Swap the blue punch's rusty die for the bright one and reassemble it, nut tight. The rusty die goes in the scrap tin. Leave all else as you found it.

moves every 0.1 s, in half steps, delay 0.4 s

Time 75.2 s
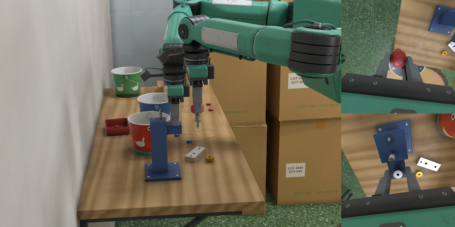C517 R500636657500600500494500600031e514559747 L514608604500600500495500600034e574554533

R568510554500520500540
R561538564500526500526
R545564568500528500500
R529578568500528498500e517536553
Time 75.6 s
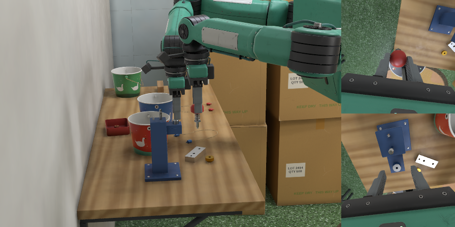C517 R505630660500600500497500600076e515555752 L514608604500600500495500600034e574554533

R516586563500528498500e514540545
R510590559500528500500e514548541
R505594554500528502500e513548533 Le496498502
R505594548500526500500
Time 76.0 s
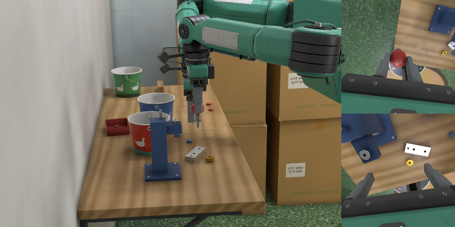C517 R516639673500600500515500599110e518561764 L514608604500600500495500600034e574555533

R499570532500522500500
R498548520500516500500
R501524508500508502500
R502506502
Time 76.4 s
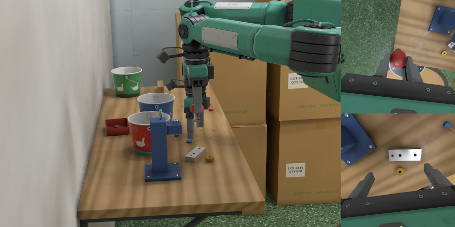C517 R517659685500600500536500593110e522571772 L514608604500600500495500600034e574554533

R502498500
hold
R502500500
R502514498
